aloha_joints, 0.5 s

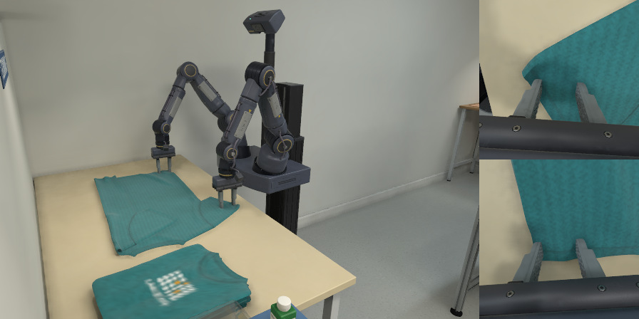R joints 0 36 -6 109 -29 37 115, 435 -238 14, 0 0 -100, 99 -11 0, 43. L joints -12 31 -26 122 -15 28 -94, 371 261 15, -1 0 -100, 99 -12 -1, 44. Torso joints 479. Base. Camera 1038 1316 625, -54 -78 -32, -83 56 1
[-0.214, 0.535, -0.457, 2.126, -0.267, 0.483, -1.632, 0.40, 0.007, 0.621, -0.099, 1.910, -0.497, 0.645, 2.002, 0.39, 0.479, 0.000, 0.000, 0.000]

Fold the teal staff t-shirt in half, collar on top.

[-0.209, 0.548, -0.449, 2.108, -0.261, 0.490, -1.633, 0.28, 0.009, 0.632, -0.099, 1.894, -0.496, 0.647, 1.999, 0.27, 0.478, 0.000, 0.000, 0.000]
